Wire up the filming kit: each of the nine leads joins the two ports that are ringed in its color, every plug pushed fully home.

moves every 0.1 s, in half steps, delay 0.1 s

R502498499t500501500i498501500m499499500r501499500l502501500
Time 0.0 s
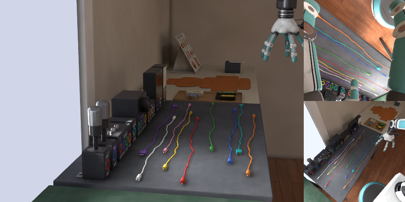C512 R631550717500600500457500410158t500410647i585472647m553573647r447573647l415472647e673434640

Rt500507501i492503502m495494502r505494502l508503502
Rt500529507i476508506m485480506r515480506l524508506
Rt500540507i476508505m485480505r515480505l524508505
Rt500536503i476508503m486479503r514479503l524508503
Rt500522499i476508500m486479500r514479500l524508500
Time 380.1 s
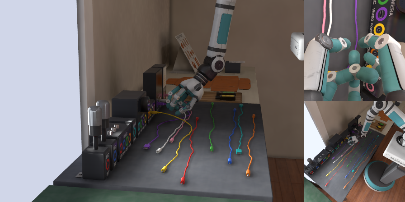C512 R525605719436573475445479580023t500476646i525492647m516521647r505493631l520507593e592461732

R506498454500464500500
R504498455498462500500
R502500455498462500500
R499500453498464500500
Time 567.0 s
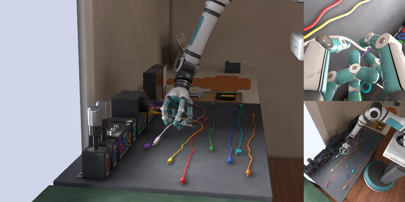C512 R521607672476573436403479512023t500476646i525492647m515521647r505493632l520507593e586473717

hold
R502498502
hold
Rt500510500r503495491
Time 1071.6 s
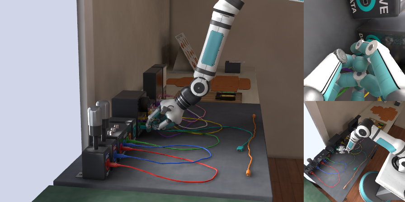C512 R501615682429568514496475597018t500515622i509491644m506514650r517489602l522508579e584478669

Ri519511505
Ri516512506
hold
R493494505
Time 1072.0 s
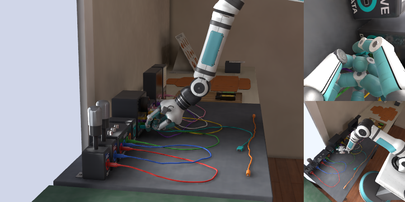C512 R501615682429569514495475597017t500516623i512492644m506512649r517489602l522508579e584478669

R491494508
R492494510
R488494510
R486492511
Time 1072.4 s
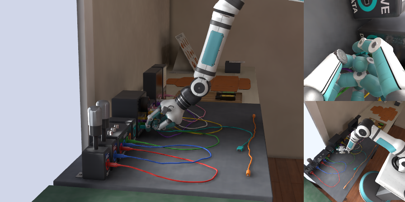C512 R501615682429569514495475597017t500516622i512492644m506512650r517489601l523508578e584478669

R484492511i502505503
R481492510i502510503
Ri502516502
Ri507515504
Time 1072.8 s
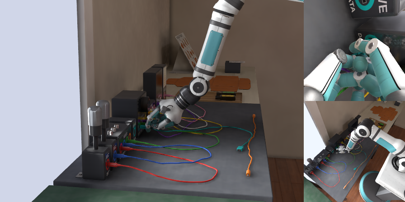C512 R500615683429569514495475597015t500516623i505489644m503510648r517489601l523508578e584478670

R489492506i515512506
Ri522510507
hold
R489490506
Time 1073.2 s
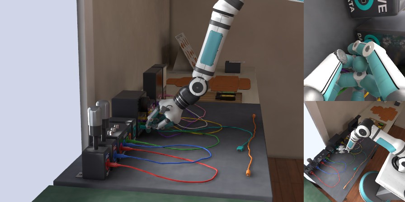C512 R500615683429569514495475597015t500516622i505489644m503510648r517489601l523508578e584478670

R487488505
R487486505
R487486505
R485486505
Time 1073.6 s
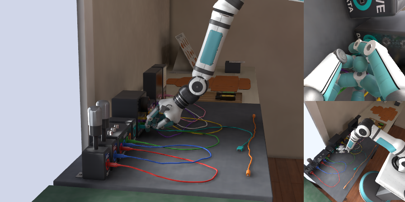C512 R500615683429569514495475597015t500516622i506489644m504510648r517489601l523508578e584478670

hold
R485488505
hold
hold
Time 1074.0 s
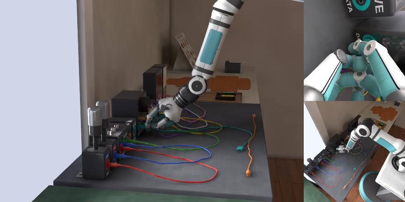C512 R500614683429569514495475597015t500516622i506489644m504510648r517489601l523508578e584477670

R493492503
R502494500
R510498498
R514500497
R508496499i504508500
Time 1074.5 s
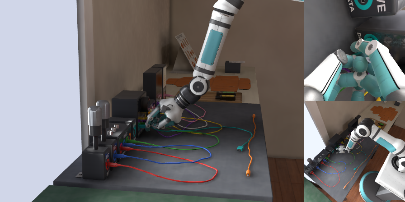C512 R501615683429569514495475597015t500516622i511491647m505508648r517489601l523508578e584477669

R502494502i502509497m500497499
Ri500510496
R503496504i499512495
Ri512503499m504510501
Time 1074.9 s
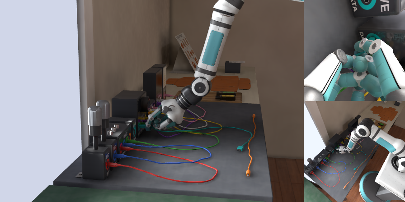C512 R502615682429569514495475597013t500516622i515494647m506503646r517489601l523508578e584477669

Ri511502499
Ri510499499m505509501
Ri511497500m505509500
Ri514494502m506509499
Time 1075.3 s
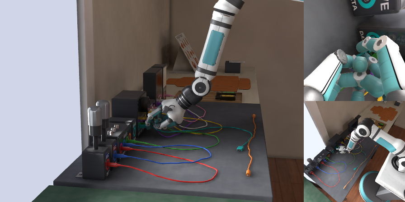C512 R502615682428568514496475597018t500516622i519494643m509512647r517488601l523508578e584477669

Ri519491505m506508499
Ri520490506m506508499
Ri509496504m507509500
Ri497502501m504505501
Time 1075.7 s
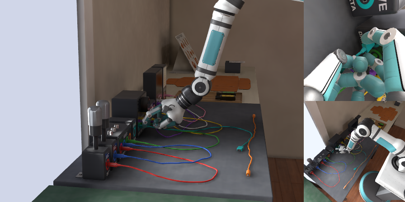C512 R502615682428568514496475597025t500516622i536486647m515521645r517488601l523508578e584477669

Ri491506499
Ri491505499m500500501
Rm499499501
Ri497502499
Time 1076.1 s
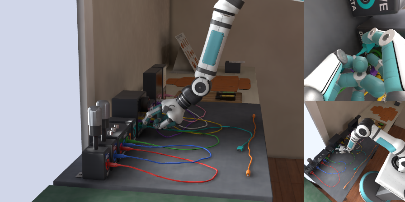C512 R502615682428568514496475597030t500516622i532489647m519526646r517488601l523508578e584477669

R504496501
R510488500
R514476499
R519470505497502496500
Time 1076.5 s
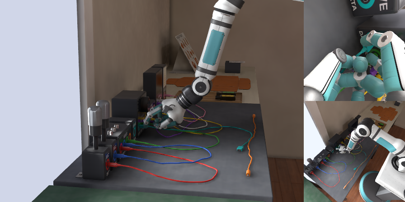C512 R503614682428568514496475597029t500516623i529490647m518525647r517488600l523508578e585476669

R520468510497502493500
R517472515497500493500
R513478516497500493500
R508486511497502494500
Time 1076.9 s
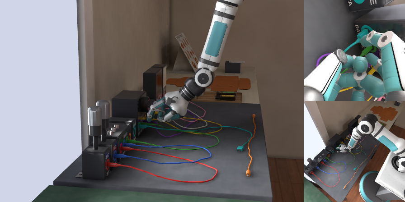C512 R507608684432572513495478597029t500516622i529491647m518525647r517488600l523508578e588467671

hold
hold
hold
R496506491502500502500
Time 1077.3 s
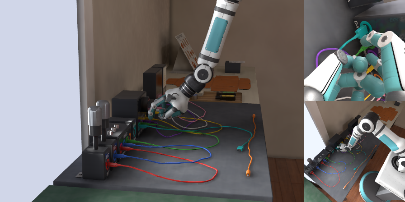C512 R507607685433573513496479598029t500516621i529491647m518525647r517488600l523508578e588467671

R490514481504500501500
R488520482506500501500
R488522490
R491522498
